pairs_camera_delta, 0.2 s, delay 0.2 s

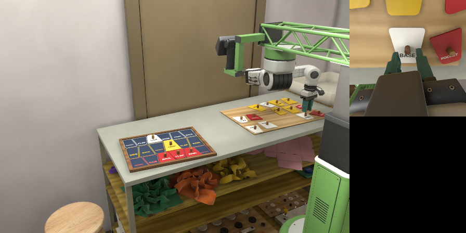R 801 -44 1834, 2 92 39, 85 -22 47, 33. Base. Camera 762, -3 -92 -39

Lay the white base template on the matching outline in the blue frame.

position x=+0 y=+12 z=+5 | base forward=+0 left=+0 turn_left=+0.0
